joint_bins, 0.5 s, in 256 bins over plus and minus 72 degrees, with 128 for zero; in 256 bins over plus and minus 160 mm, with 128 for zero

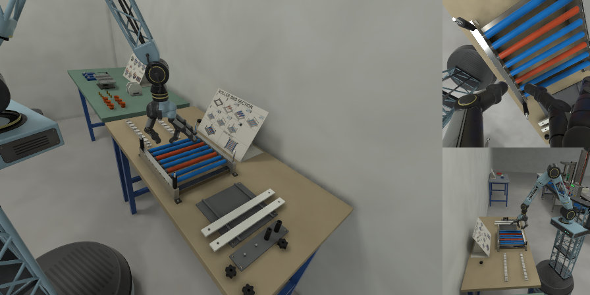R joints 16 26 -18 131 18 22 5, 477 -265 1044, 3 -4 -100, 58 -81 5, 32, tips 0 -29 176, 30 125 157, 0 26 178, -30 124 157. Torso joints 650. Base. Camera -107 -816 1519, 76 37 -53, 49 -87 10

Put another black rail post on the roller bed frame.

152 138 128 110 131 136 105 54 128 128 128 128 128 128 128 128 128 128 128 128 128 128 128 128
